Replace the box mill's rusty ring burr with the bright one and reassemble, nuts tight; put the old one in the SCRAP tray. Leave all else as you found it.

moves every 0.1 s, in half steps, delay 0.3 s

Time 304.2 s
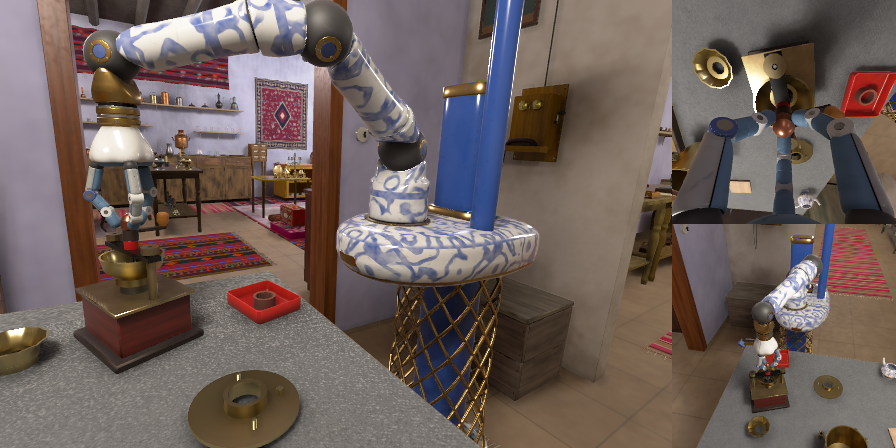C513 R412530392500600500597500524025t500479646i517510647m482511647e492455403

R500500500500478500500m498501500
R500496500500432500500i501501500
R500494500499398501500
R500498500497386500500
R501502499497386500500
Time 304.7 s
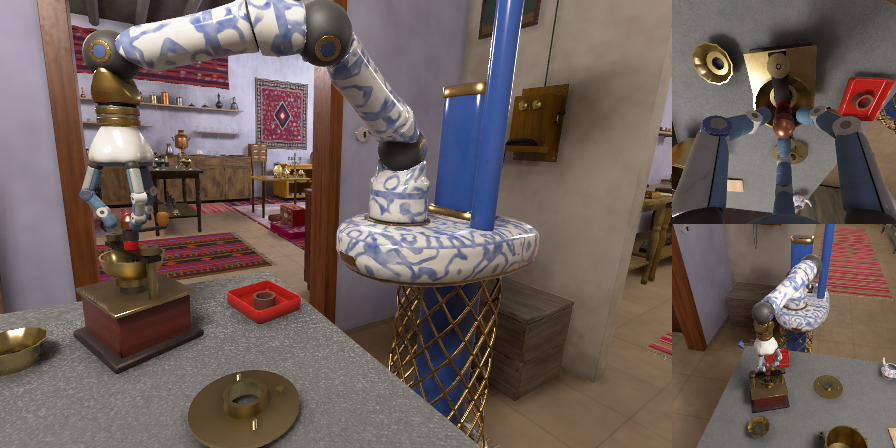C513 R412530392500600500589500546035t500475646i522513647m477513647e491454404

R500502500499386501500
R500500500499384501500
R500500500499384501500
R500502500497384500500
R500502500497386500500
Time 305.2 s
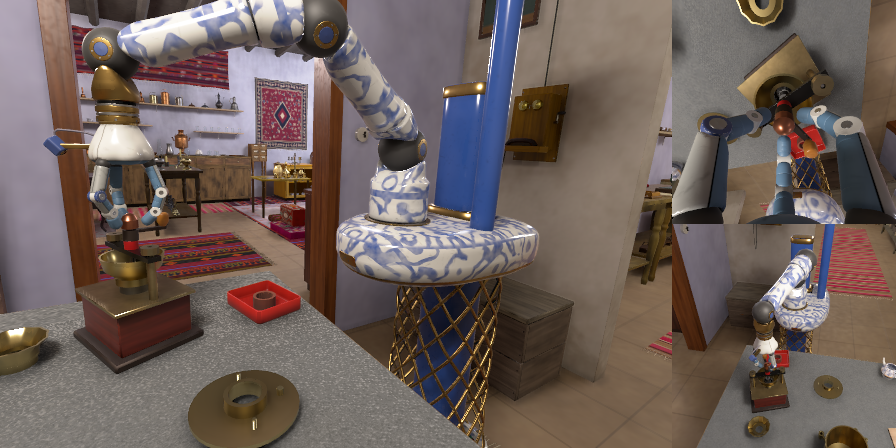C513 R412529392500600500502500600036t500475646i522513647m477513647e489450410

R499502501499386501500
R501502501499386501500e494492516
R501502501499386499500
R500502500499384499500
R499502501499386501500
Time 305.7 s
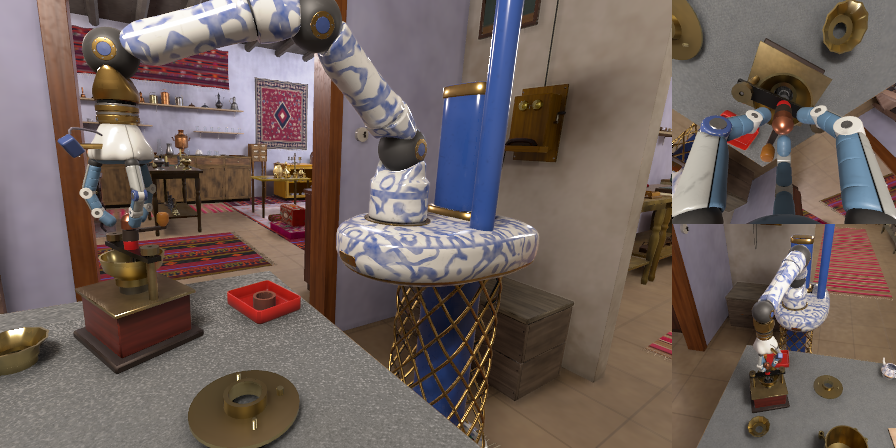C513 R412529392499600500412499548036t500475646i522513647m477513647e487447416

R500500500499386501500
R501500499497386500500
R500502500497384500500
R500502500499384501500
R500502500499386501500
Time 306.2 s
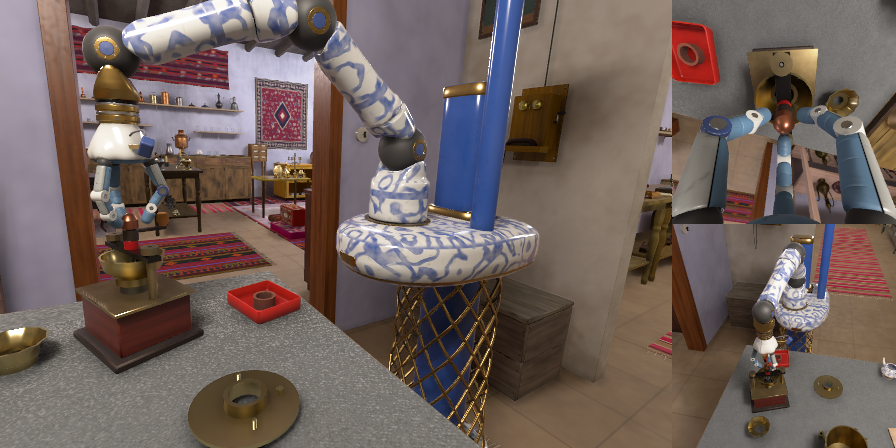C513 R412529392500600500416500445036t500475646i522513647m477513647e484445422

R500502500500386500500
R499502501499384499500
R500502500497384500500
R500502500497384500500
R501500501499386501500e495498514
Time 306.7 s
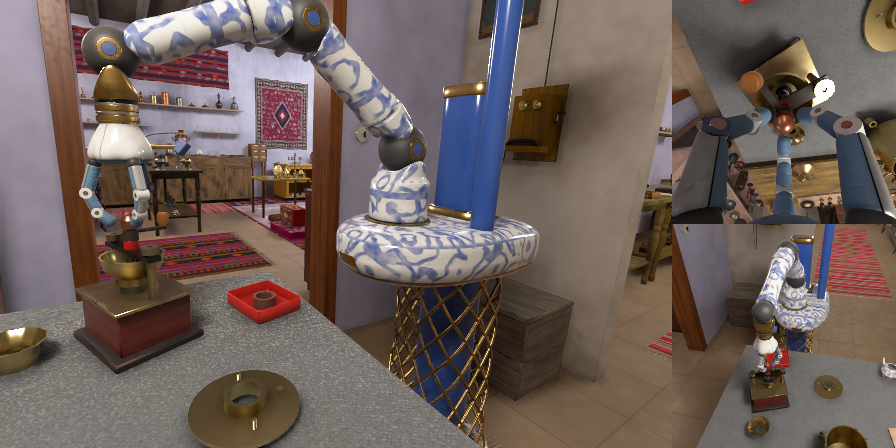C513 R412529392500600500510500400036t500474646i522513647m477513647e481445428

R500502500499386501500
R500502500497384500500
R500502500497386500500
R501502501499386501500t500505500i496497500m504497500
R503502500499384501500
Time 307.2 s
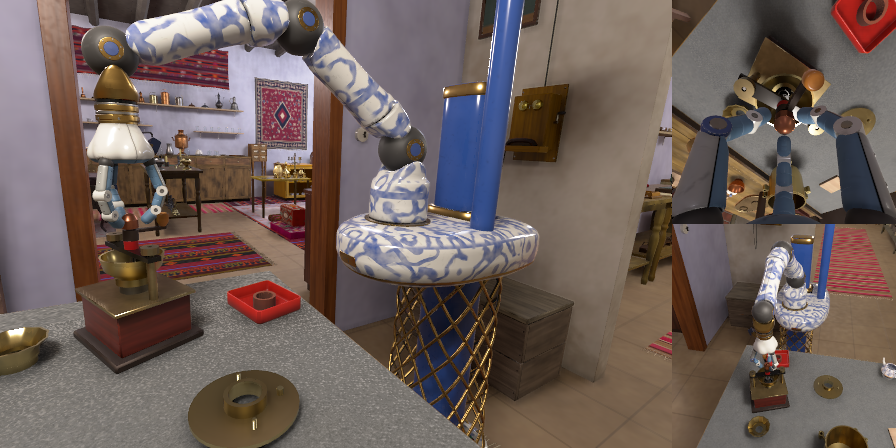C513 R412529392500600500593500462036t500475646i522513647m477513647e478445433

R500502500497406500500t500505500i496497500m504498500
R499502501499452499500t500505500i495498500m505498500
R499502501500488500500t500505500i495498500m505498500
Rt500499500i495498500m501500500
Rt500503499i496497498m505497498
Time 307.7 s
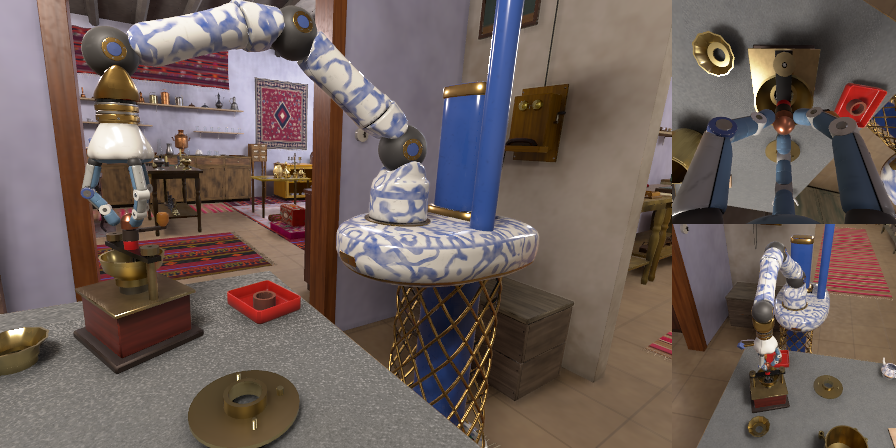C513 R412529392500600500589500546024t500481647i517510647m482510647e475446438

R500502500500504500500t500510495i489493493m512493493
R501502499500508500500t500513494i486492491m516491491
R500502500500530500500
R501500501500572500500t500511495
R501500501503602500500i486494493m514490492
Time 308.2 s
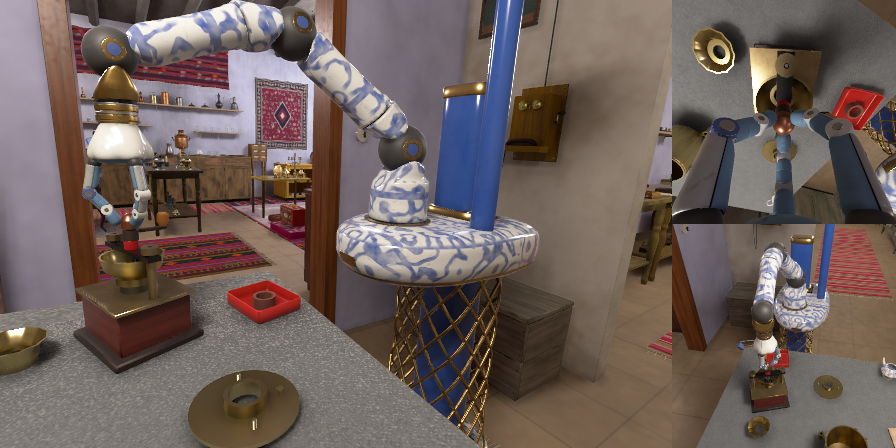C513 R412530392500600500590500543020t500482646i516508646m483510646e475446438

R503500500503612500500t500512494i484493491m516489491
R503500500501614499500t500514493i482492490m518488489
R503502500501614499500t500516492i480491488m519487488
R503502500503614500500i480491489
R503500500503614500500m520487488
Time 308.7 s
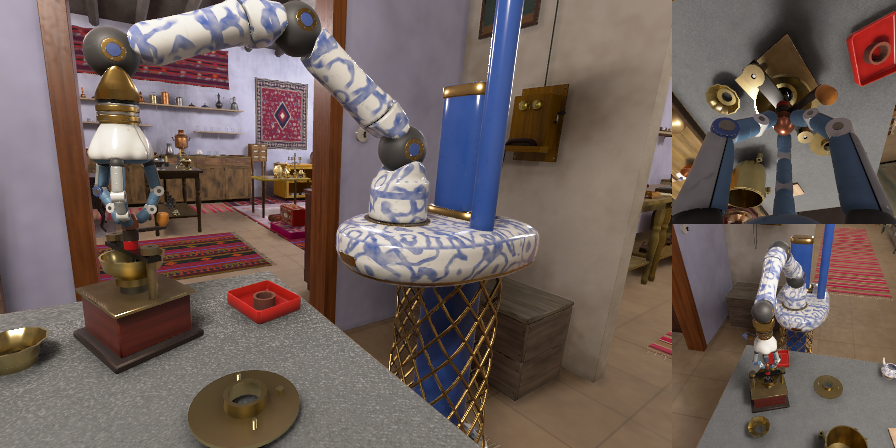C513 R412529392500600500591500458020t500483646i515508646m483510646e478445434

R501500499501614499500
R501502499501614499500e514498472
R501502499501614499500
R501502499503612500500
R501502499503614500500
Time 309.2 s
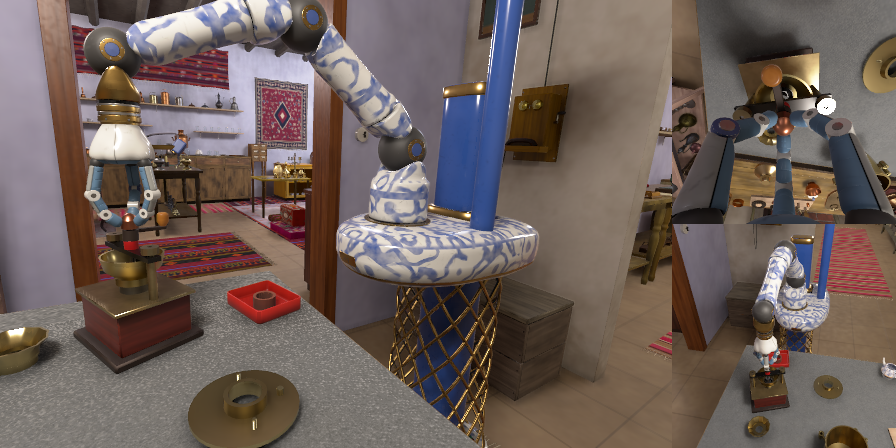C513 R412529392500600500506500400019t500483646i515508646m483509646e482444428

R501502499501614499500
R501502499501614499500
R501502499501614499500
R501502499501614499500
R500502500501614499500
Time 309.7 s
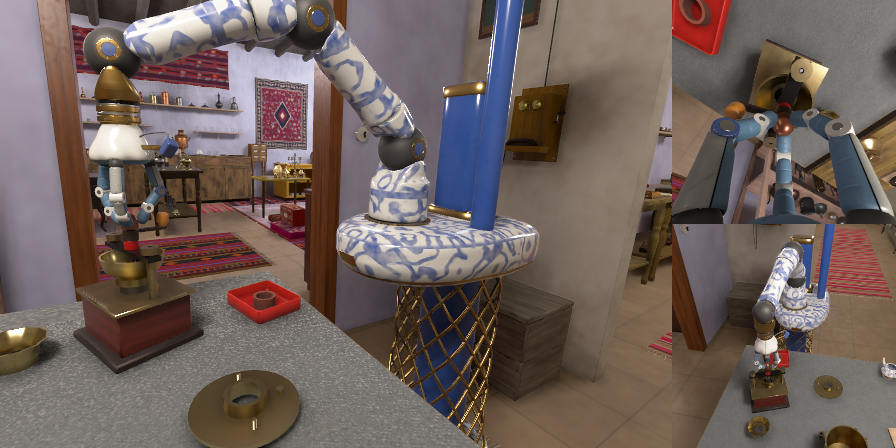C513 R412529392500600500415500447019t500483646i514508646m483509646e484445422

R500502500503614500500
R500502500503614500500
R500502500501614499500
R500502500501614499500e510512474
R500502500503614500500
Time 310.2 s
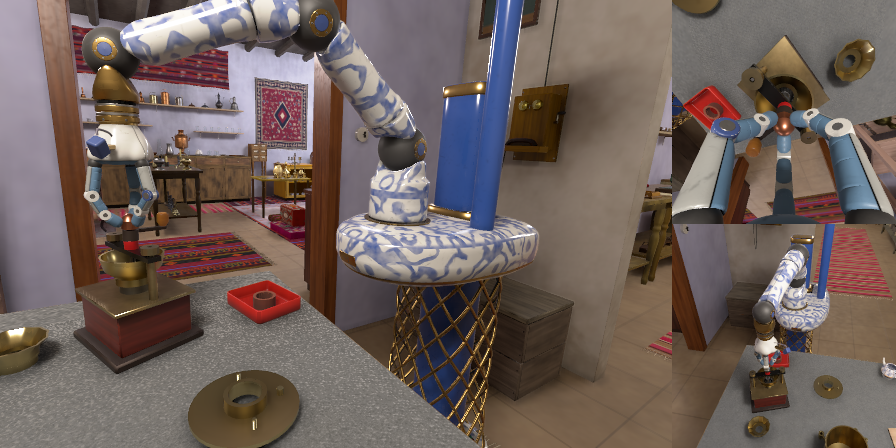C513 R412529392500600500413500549019t500483646i515508646m483510646e487447416

R500502500503614500500
R501502501501614499500t500515493i480492489
R501502501501614499500
R501502501503614500500
R501502501503612500500
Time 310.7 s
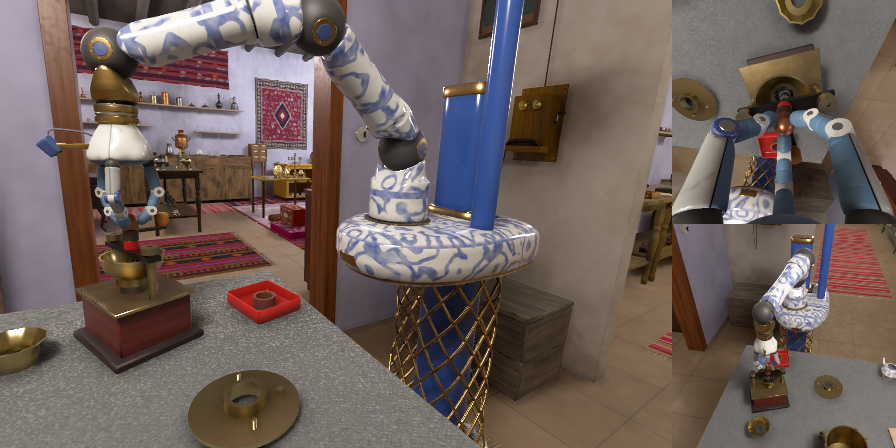C513 R412529392500600500502500600019t500483646i515508646m483510646e489450410

R501502501501614499500
R503502500501612499500e510518477
R503502500503594500500t500508496i489496495m511492494
R503504500501550501500t500501500i499499500m501499500
R501502499500516500500t500499500i500501500m499500500
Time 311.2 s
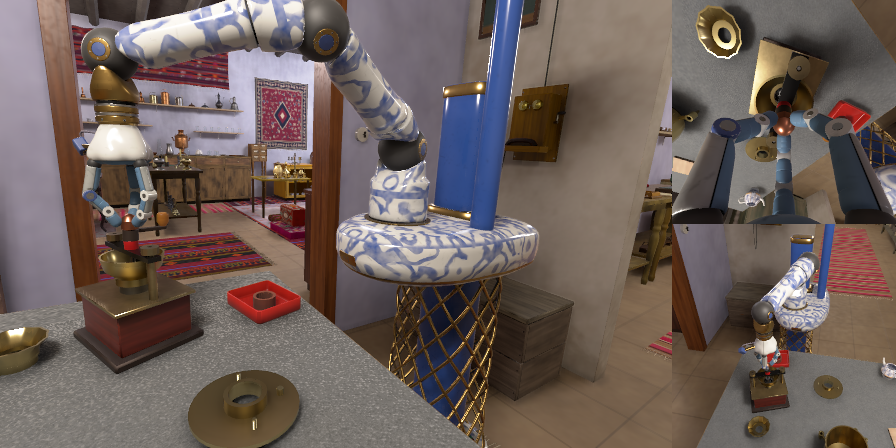C513 R412529392500600500589500546019t500483646i515508646m483510646e491454405

Rt500499500i501501500m499501500
R500504500t500499499i501502499m498501499
R501504501500500500500t500498499
Rt500493500i504504500m495503500
Ri505504500m497502500
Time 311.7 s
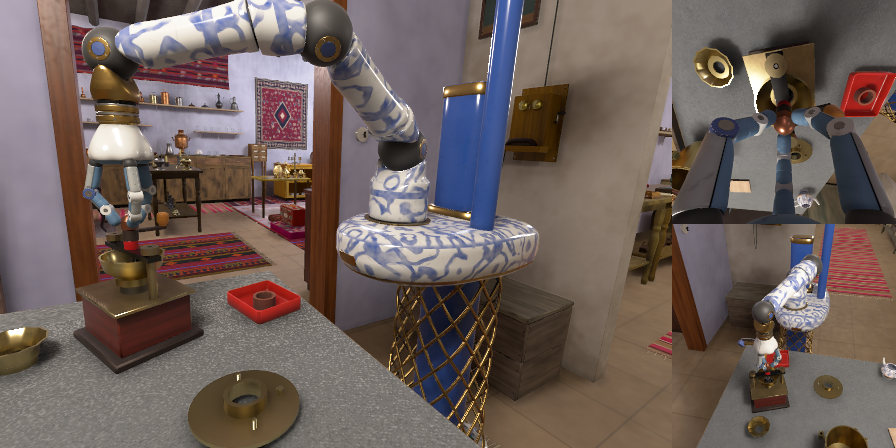C513 R412529392500600500597500525025t500481646i518509647m482511646e492455403

R500502500500498500500m498501501
R500502500500466500500t500499500i502501500
R499502501499420501500
R499502501497392500500
R499500501497384500500
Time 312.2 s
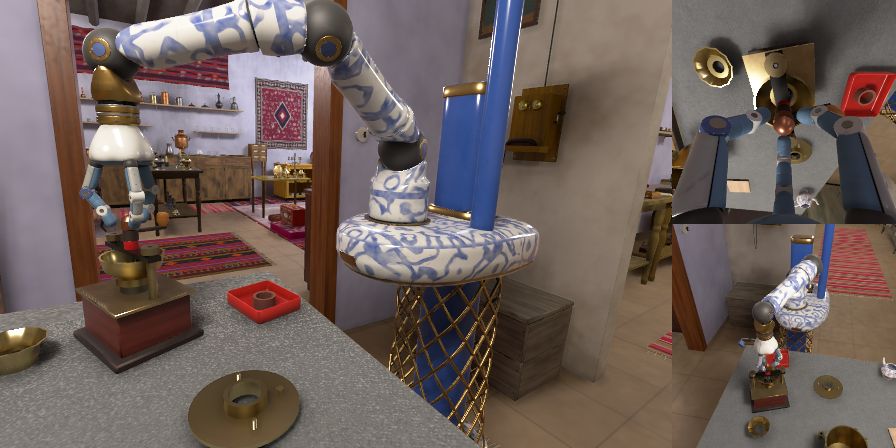C513 R412530392500600500594500535036t500474646i522513646m478513647e491455404

R500500500499386501500
R500502500499386501500
R500502500499386501500
R500502500497386500500
R501502501497386500500
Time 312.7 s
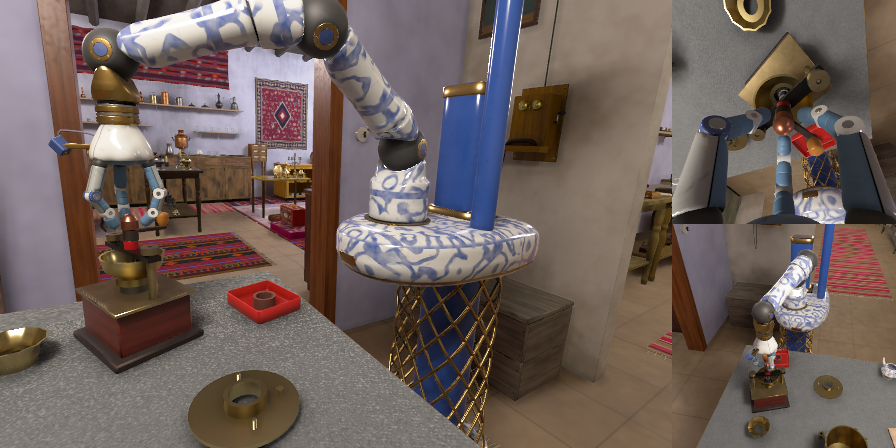C513 R412530392500600500516500599036t500474646i523513646m478513647e489450410

R500500500499384501500
R500502500499386501500e494492516
R500502500497386500500
R500502500497384500500
R499500501499386501500
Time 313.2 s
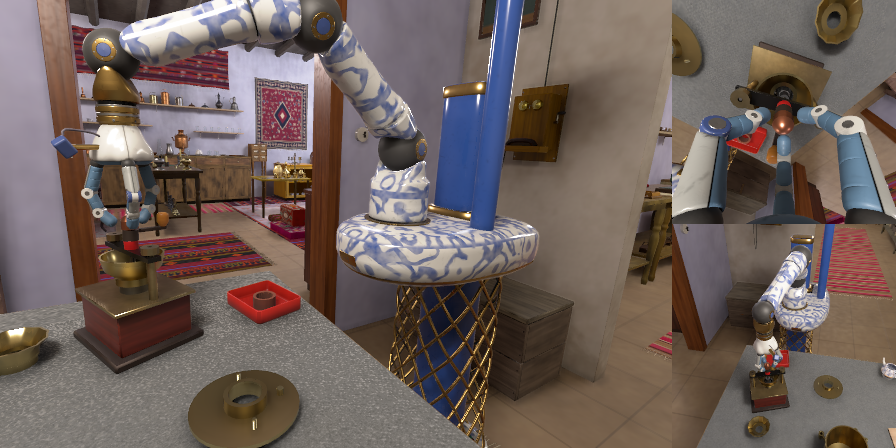C513 R412530392500600500421500561036t500474646i523513646m478513647e487447415

R500502500499386501500
R500502500500384500500
R501502501500386500500
R501502501497386500500
R500502500497386500500
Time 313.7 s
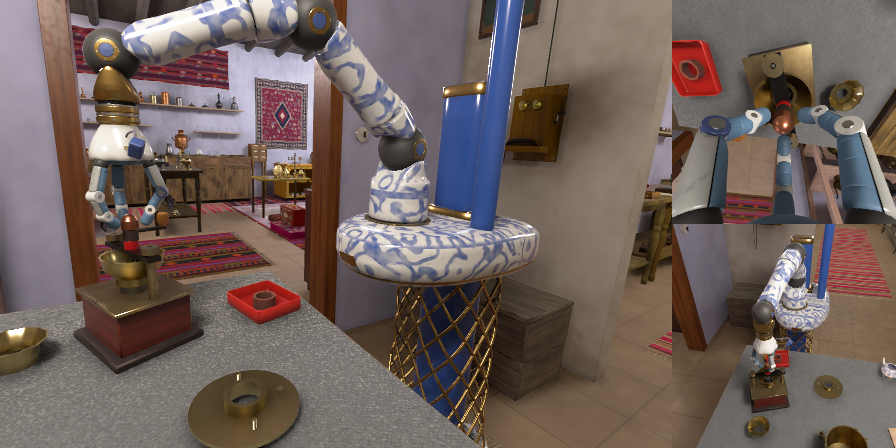C513 R412530392500600500409500458036t500474646i523513646m478513647e484445421

R500502500499386501500
R500502500499384501500
R500500500497384500500
R500500500499384499500e491502516
R500502500499386501500
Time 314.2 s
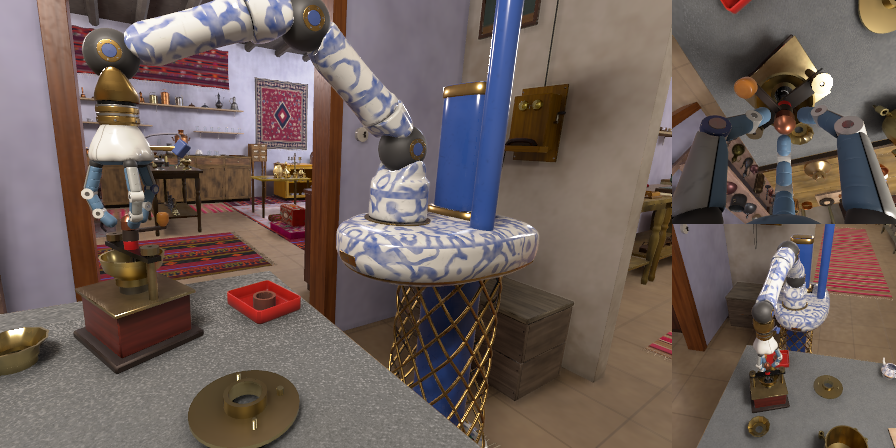C513 R412530392499600500494500400036t500474646i523513646m478513647e481444428

R500502500499386501500
R499502501499386501500
R499502501497386500500
R500502500497384500500t500501500m502499499
R501502501499386501500t500504500i497498500m505497499
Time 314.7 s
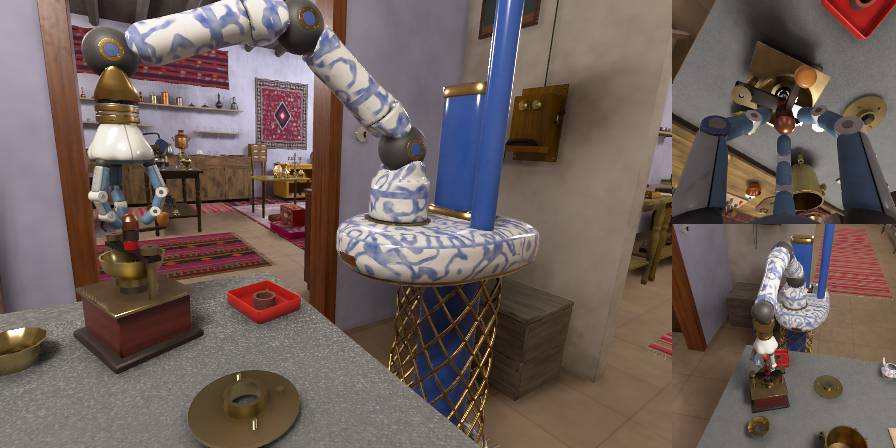C513 R412530392500600500586500448036t500474646i523513646m478513647e478445433

R501502501499388501500t500504500m505497500
R500500500497420500500t500504500i496498500
R500500500497466500500t500504500i496498500m501499500
R500502500500492500500t500504500m500500499
Rt500504500i496498500m500501499
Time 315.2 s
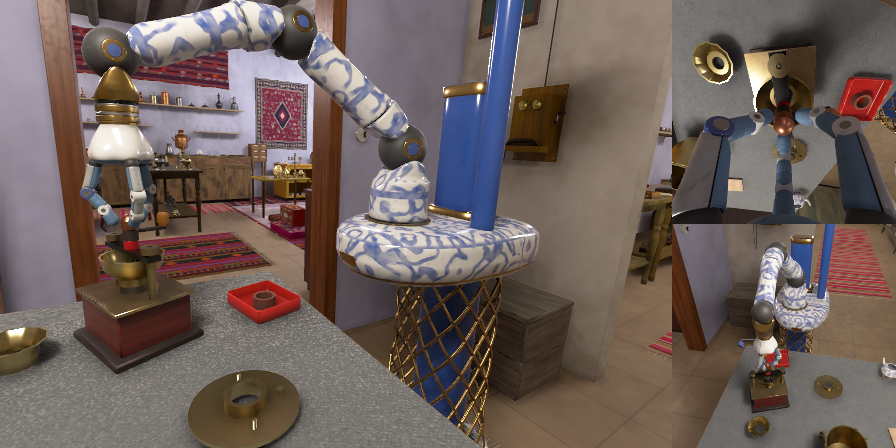C513 R412530392500600500590500543028t500478646i520511646m482510647e475446438

Rt500499500
R500502500500502500500t500499500i499499500
R500502500500504500500t500506498i495497498m507496498
R500502500500508500500t500512495i487493493m514492494
R500502500500514500500t500514494i484491491m516490492
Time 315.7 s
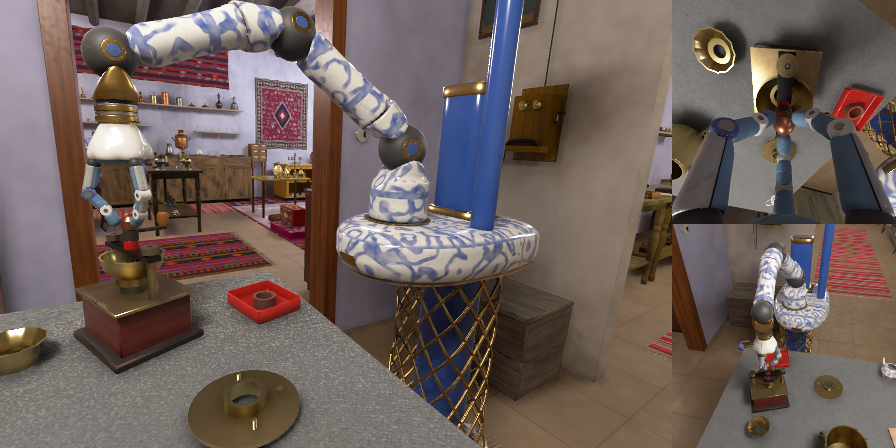C513 R412530392500600500589500546025t500480647i516510647m481511646e475446438

R501502501500544500500t500511495i487492492m513492493
R501502501501584501500i487493493
R501502501503606500500m513491493
R501502501501612499500t500512494i484493492m514490492
R500504503501614499500t500514493i482492490m516488490
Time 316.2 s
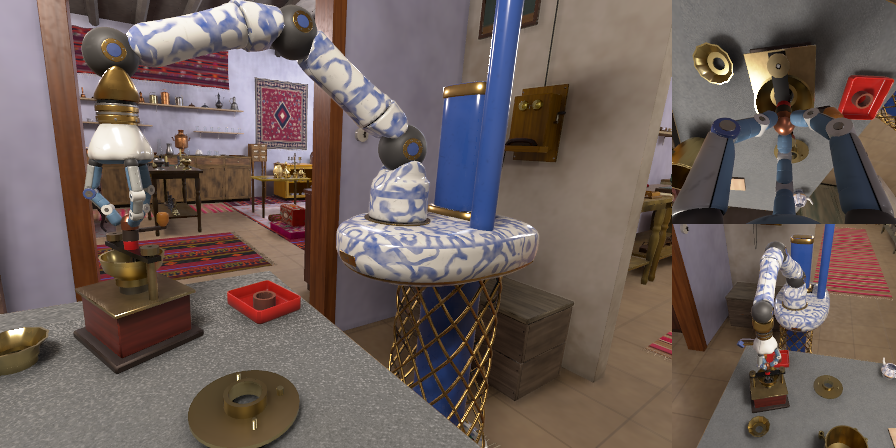C513 R412530392500600500599500511020t500483646i515508646m484511646e476445437

R500504503501614499500t500515492i481491489m517488489
R501502501501614499500e516496474
R501502501504614498500t500514493i481491489m517487489
R501504501504612498500
R501504501501614499500
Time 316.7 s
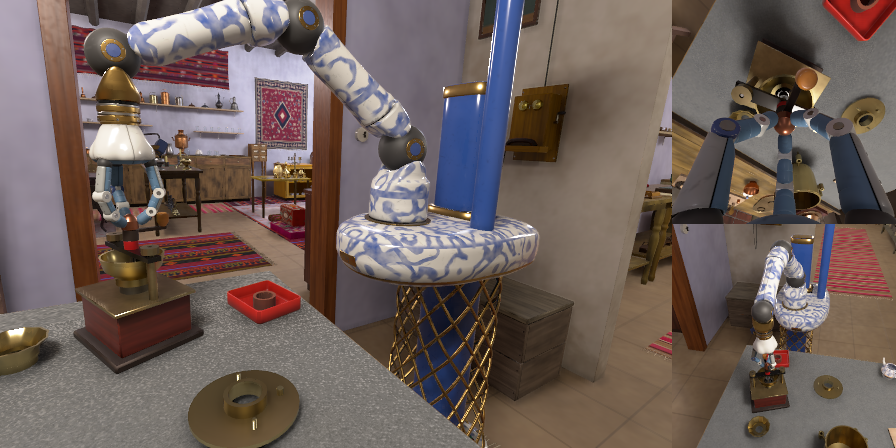C513 R412530393500600499558500419019t500484646i515508646m484511646e480444431

R501504501501614499500
R501504501503614500500
R501504501503612500500
R501504501501612499500
R501504501501614499500i480492489
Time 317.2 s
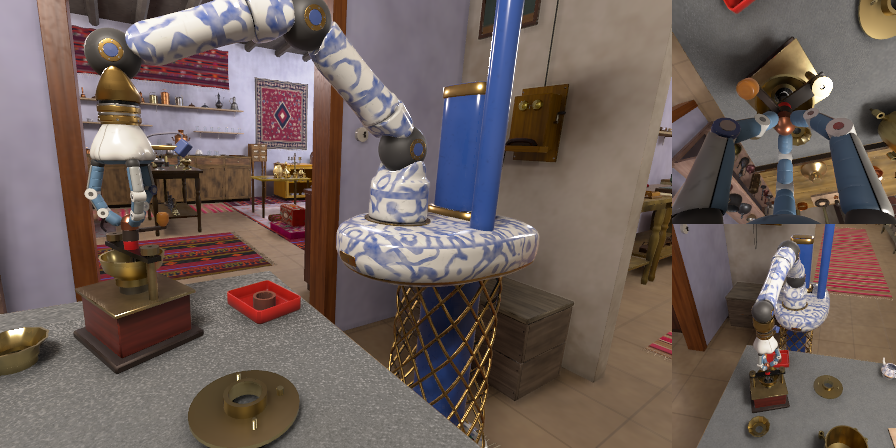C513 R412530392500600500456500410019t500484645i515508646m484511645e483444425

R501504501501614499500
R501504501501614499500
R500504500503614497500
R501504501503612497500
R501504501503614500500e513510471
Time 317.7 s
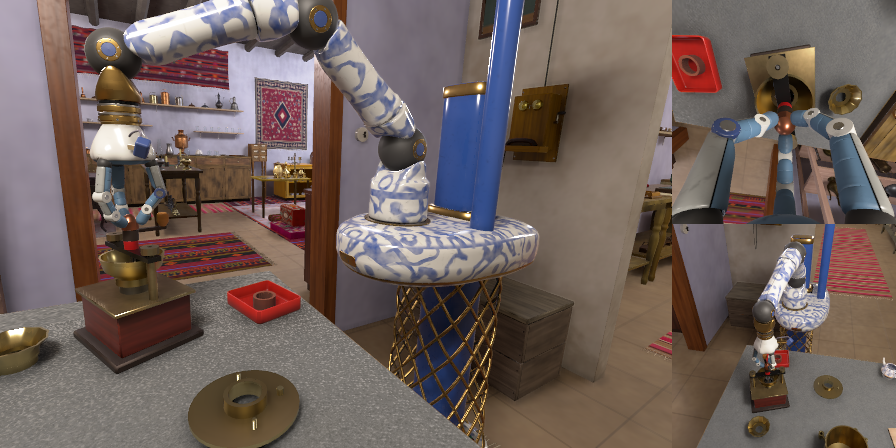C513 R413529392500600500400500495019t500484645i515508646m484511645e486445420

R501506501503614500500
R501506501501614499500i479493489m516486490
R500506503501614499500
R500506503501612499500
R501508501501614499500t501511495i482495491m513490493
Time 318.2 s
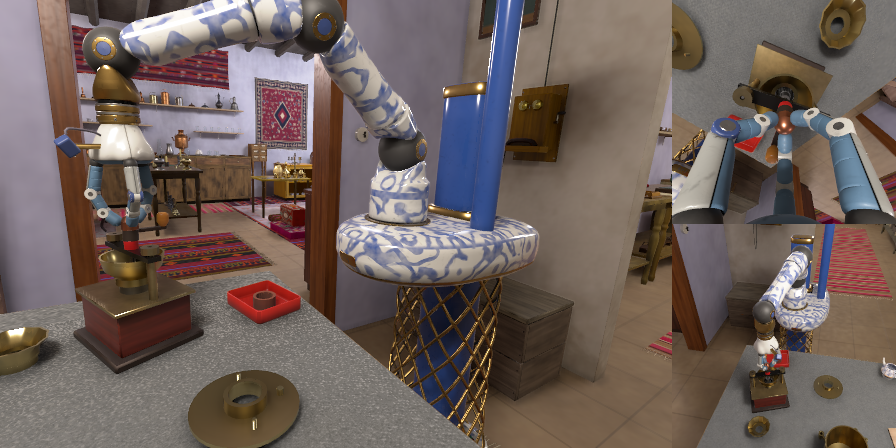C513 R412529392500600500448500585019t500484645i515508646m485510645e488448413

R501508501503614497500t501507497i489498495m508494496
R501508501503612497500t501503499i495501498m503497499
R501510501501612499500
R501510501501614499500i495500498m504497498e510518474
R501510501503612497500
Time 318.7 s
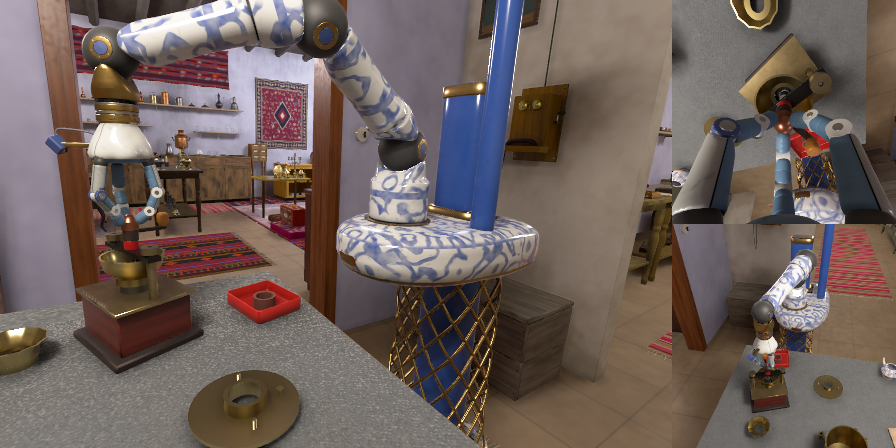C513 R412529392500600500549500587019t500483646i514509645m483509645e490451408

R501510501503580497500t500502499i498500499m502499499
R503508500501538499500t500499500i500499500m500500501
Ri501500500m499500500
Rt500498500i501501500m498500500
R500508500t500498500i502502500m498501500
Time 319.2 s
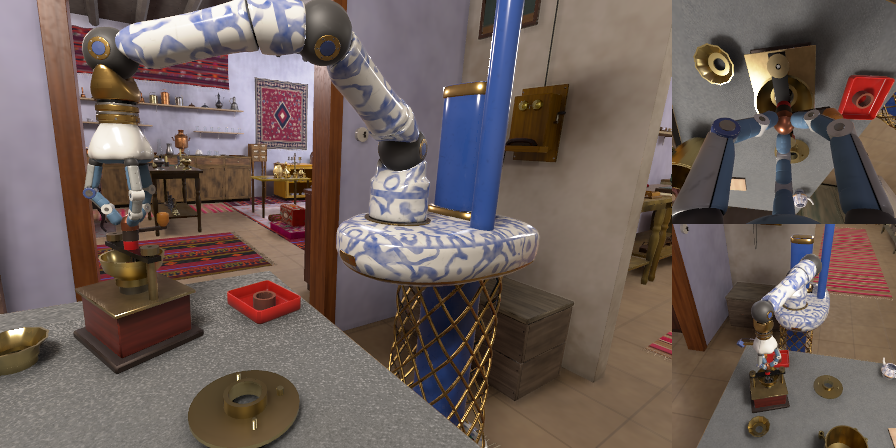C513 R412529392500600500597500525020t500483646i514509645m483510646e491455404

Rt500496500i503503500m496502500
Rt500494500i506503500m495503500
Ri505502501m497503500
R501504501500486500500
R500504500499442501500
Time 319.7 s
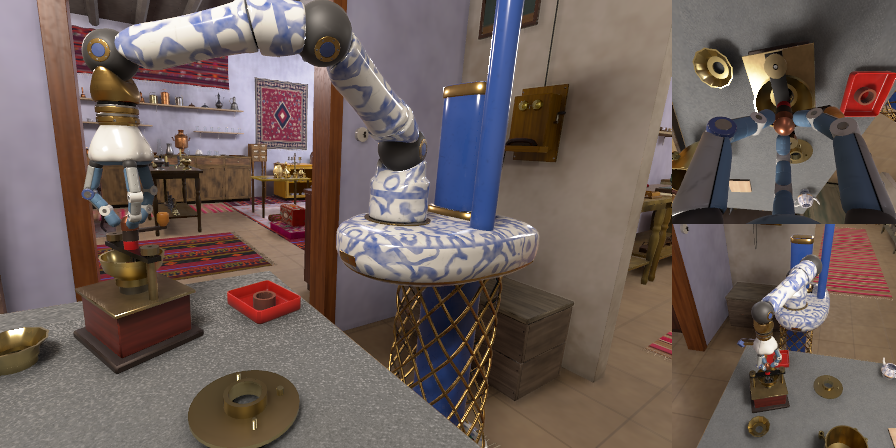C513 R412530392500600500597500524030t500477646i519512645m478511646e491455403

R500502500499402501500
R500500500499388501500m500500501
R500502500499386501500
R500502500499384501500
R500502500497384500500
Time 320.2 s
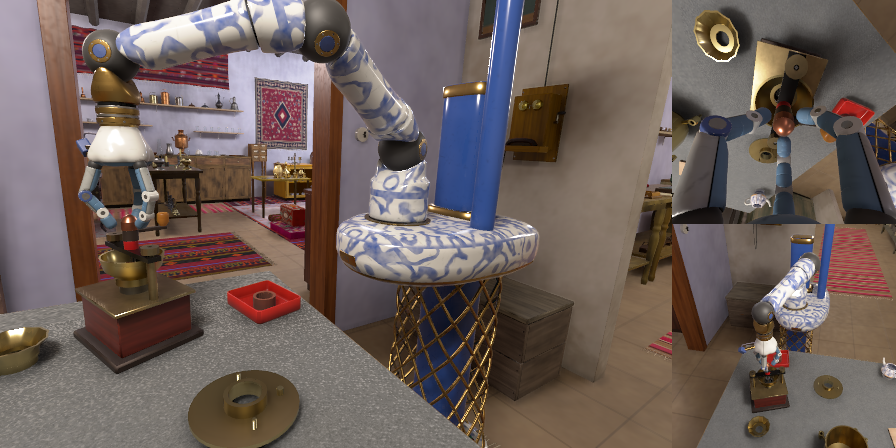C513 R412530392500600500565500576036t500475646i522513646m477513646e490452406

R500500500497386500500
R500502500499386501500e495490517
R500502500499386501500
R500502500499384501500
R501502501497386500500
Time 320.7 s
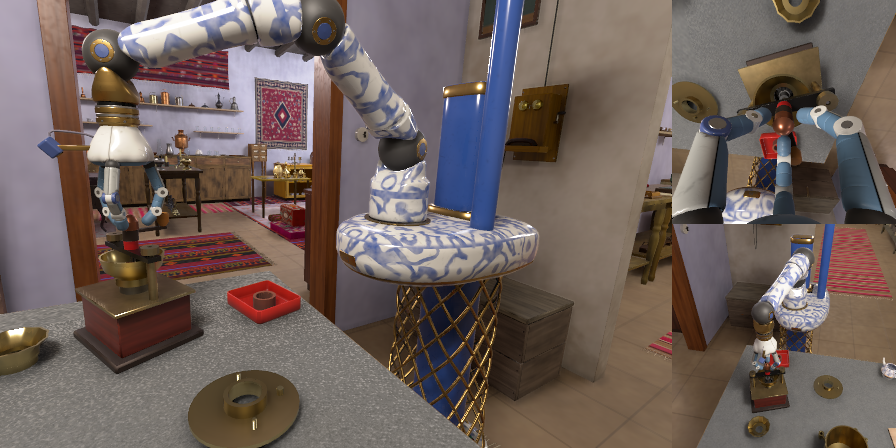C513 R412530392500600500464500593036t500475646i522513646m477513647e488449412

R501500501499386499500
R499500501500386500500
R499502501499384501500
R500502500497386500500
R501502499497386500500
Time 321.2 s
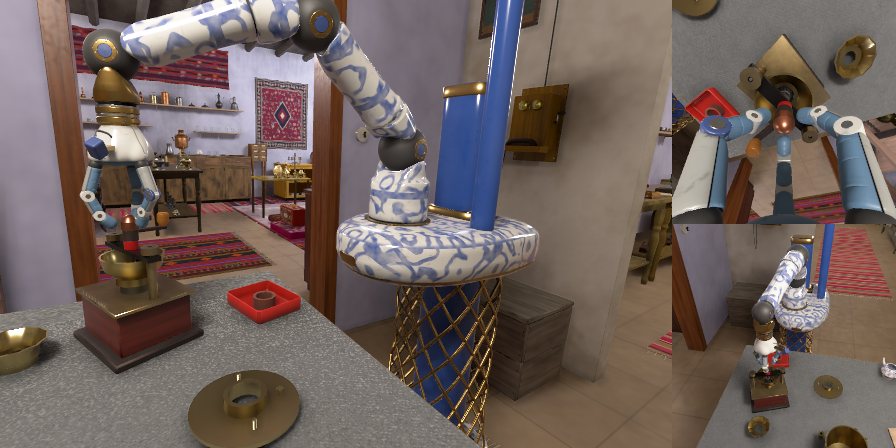C513 R412530392500600501401500511036t500475646i522513646m477513647e485446418

R500502500497386500500
R500502500499386501500
R500502500499384501500e492498515
R500502500499384501500
R500502500499384501500
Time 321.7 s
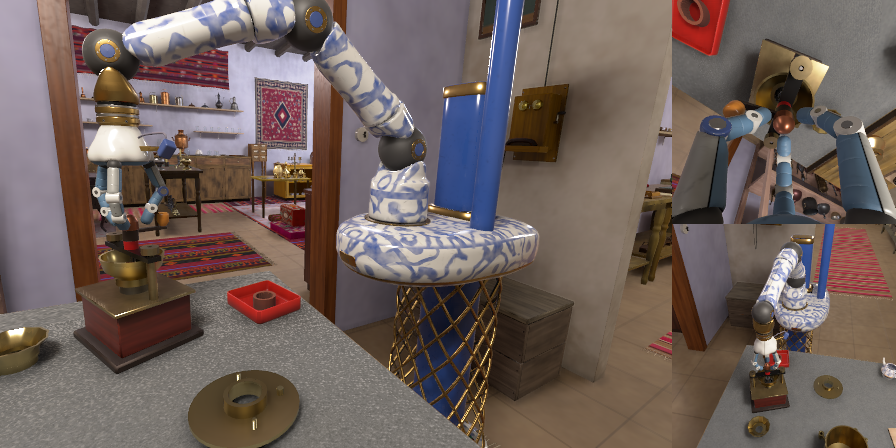C513 R412530392500600500443500418036t500475646i522513646m477513647e483445425

R500502503499386499500
R501502501499386499500
R500502500499386501500
R500500500497386503500
R499500501497386500500
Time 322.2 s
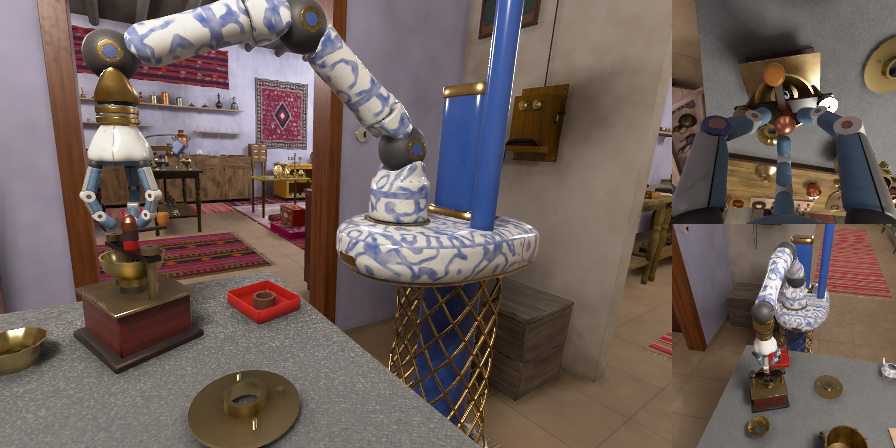C513 R412530392500600500547500411036t500475646i522513646m477513647e480445430

R500502500497386500500
R500504500499386501500t500503501i497498501m504498500
R500502500499386501500t500504501m505497500
R500502500499400501500t500504500i496497500m505497500
R500502500499444501500t500506500i495497500m505497500
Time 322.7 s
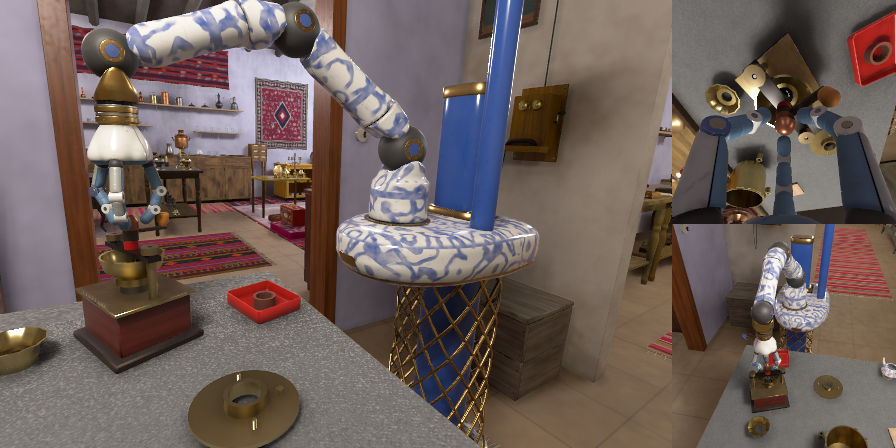C513 R412530392500600500600500500034t500475646i521513647m478513647e476446436

R501502501500482500500t500506500i495497500m505497500
Rt500505500i495497500m501500499
Rt500504498i494497497m507496497
R500502500500502500500t500510495i486492492m516491492
R500502500500508500500t500515492i481489488m522488488
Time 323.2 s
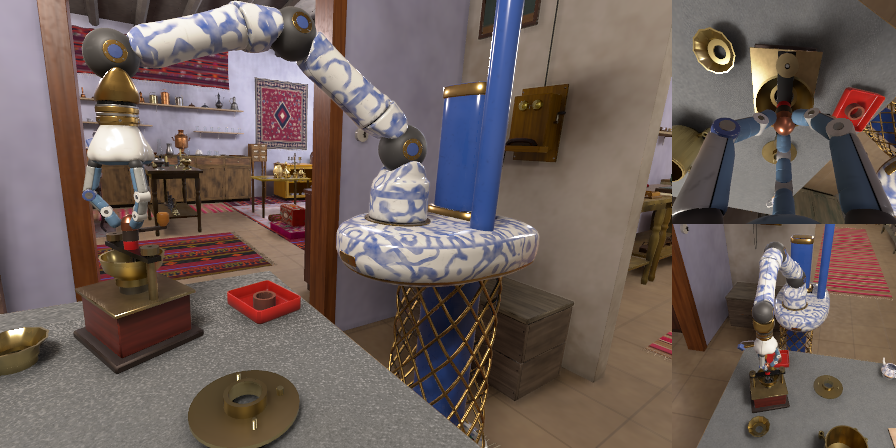C513 R412530392500600500589500545023t500482648i516509648m482510648e475446438

R500500500500524500500t500515492
R501500501500564500500m520488488
R501500501501598499500i481491489e515492478
R501500501501612499500t500515492i478491487m521485486
R501500501503614500500t500517491i476490485m523484484
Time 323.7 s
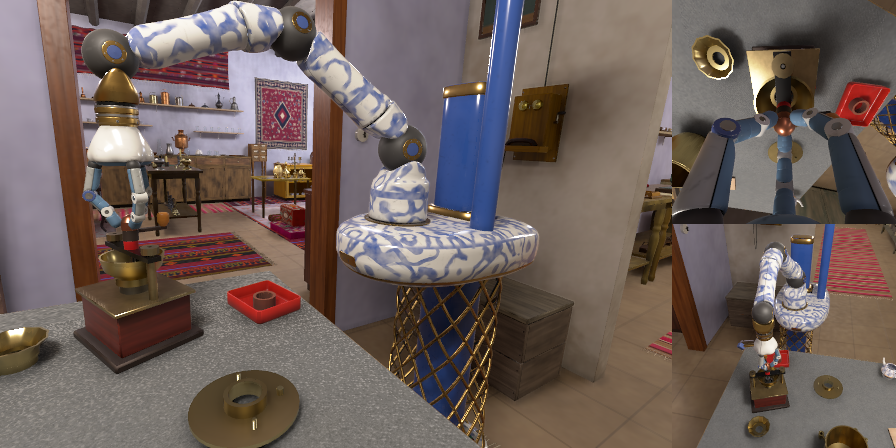C513 R412530392500600500597500523019t500483646i516507647m484511647e476446437

R501500501503612500500t500519489i473488482m525482482
R501500501501612499500
R501500501501614499500
R503498500501614499500
R501498499501614499500
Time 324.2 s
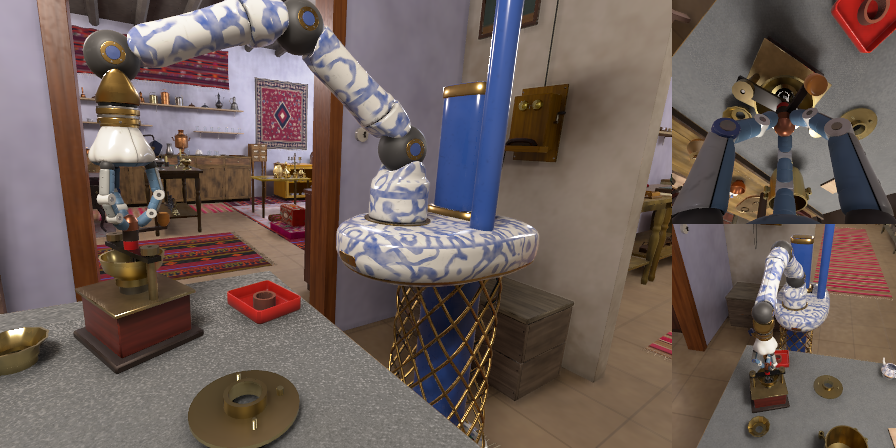C513 R412530393500600500568500427019t500484645i515507646m484510647e479444431

R501500499501616499500
R501500499503614500500t500519490i473489483m525481482
R501500499503612500500
R500500500501614499500
R500500500501614499500
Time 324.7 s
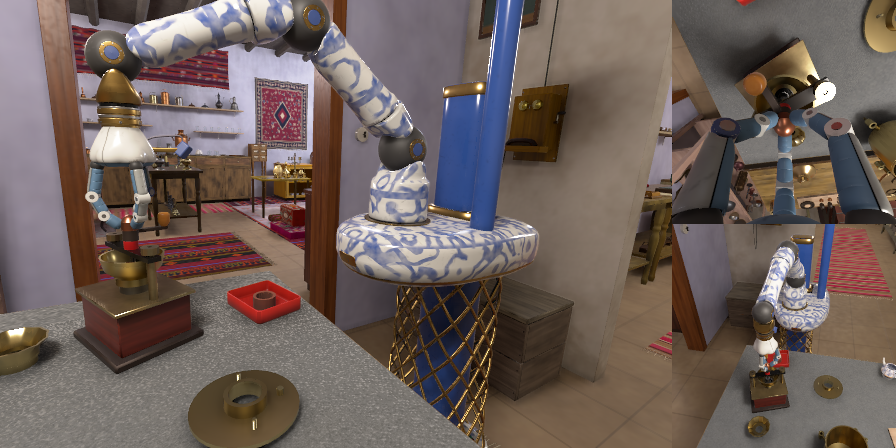C513 R412530392499600500468500405019t500484646i515507646m484510647e482444426

R500500500501614499500e513506474
R500500500501612499500i473490483
R500500500501612499500
R500500500501614499500
R500500500503614500500
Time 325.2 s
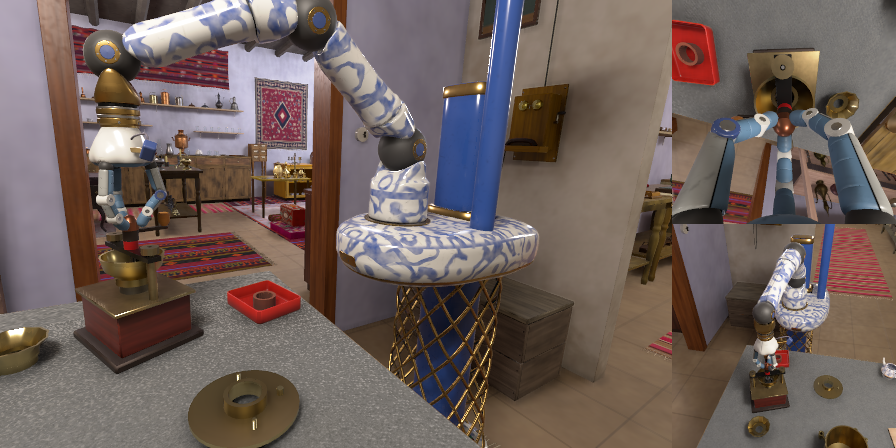C513 R412530392500600500401500483018t500484646i515507646m484510647e485446419

R499500501501612501500
R499500501501614501500
R500500503501614499500
R501500501501614499500
R501500501503612500500i473491483m525481482
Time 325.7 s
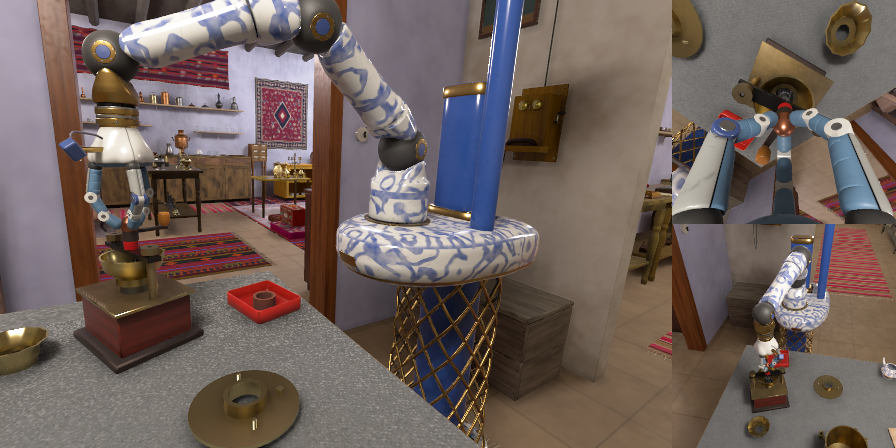C513 R412530392500600500438500578018t500484646i514507646m484510647e488448414

R501500501503612500500e512514475
R501500501501612499500
R501500501501614499500
R501500501503614500500
R501500501503614500500
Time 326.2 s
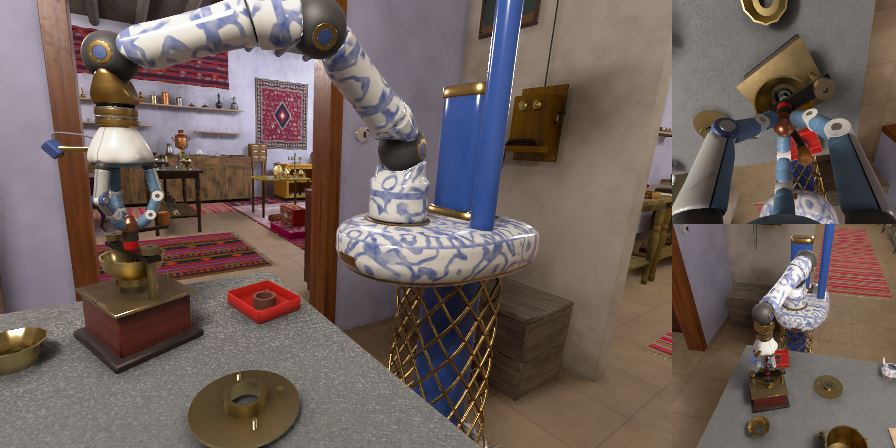C513 R412530392500600500539500592019t500484646i514508646m483509647e489452408

R501500501500600500500t500513494i482493490m517487489
R503500500500560500500t500503499i495498498m504497498
R501500499501522499500t500499500i501500500m499500500
Rt500499500i501501500m499500500
Rt500499499i500501499m499500499
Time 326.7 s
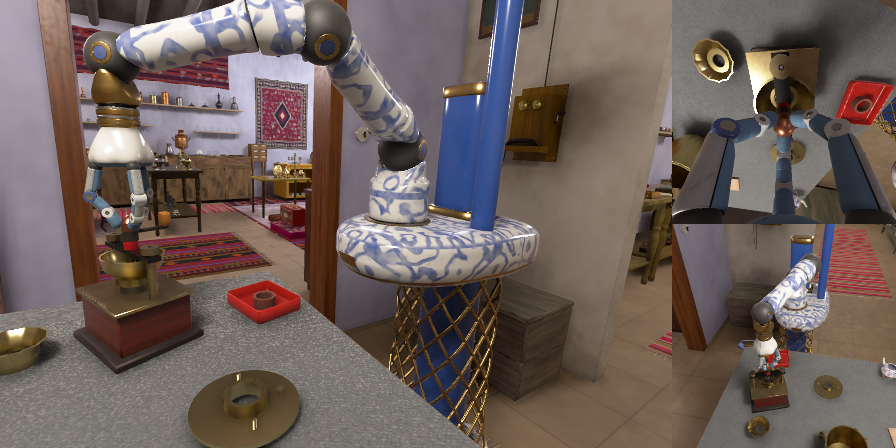C513 R412530393500600499596501527020t500483646i515508646m483510647e491455404

Rt500498499i500501499m498501499
Rt500493500i505504500m495503500
Rt500493501i506505500m496502500
Rt500496501
R501502501500474500500i502501500
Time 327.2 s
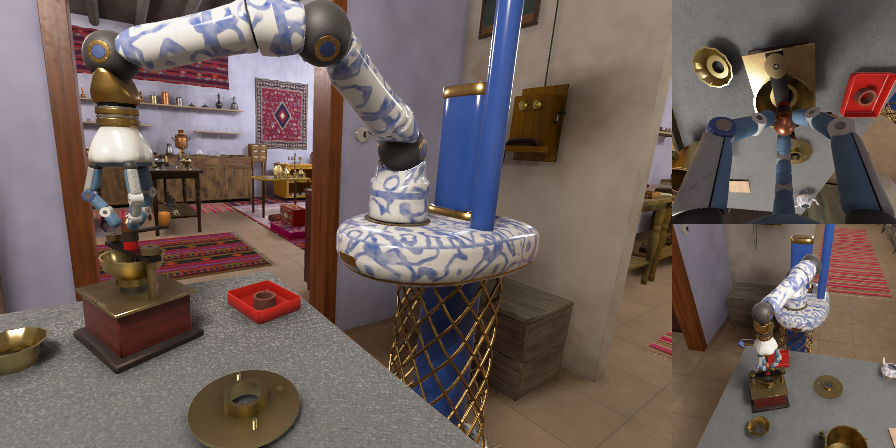C513 R412530392500600500597500525028t500478646i518510646m480511647e491455404

R501502501499426501500e500490506
R500502500499392501500t500505500i496497500m505498500
R500502500499384501500
R500502500499410501500t500505500i496498500m505498500
R501500501500456500500t500505500i496498500m505497500
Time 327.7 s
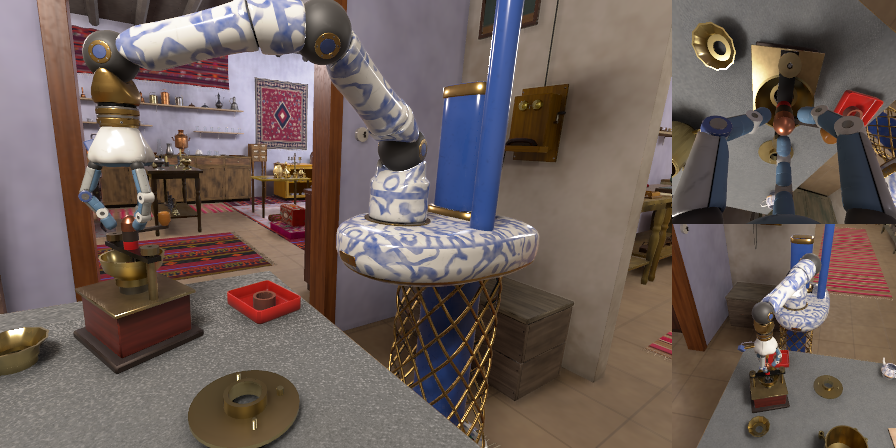C513 R412530392500600500574500567034t500476647i522513647m478512647e491453405

R500502500500488500500t500505500i496498500m504497500
R500502500t500500499i496498500m502498500
Rt500502499i499500500
R499502501500504500500t500509496i491495495m512494494
R500502500500510500500t500516493i483490490m519490489
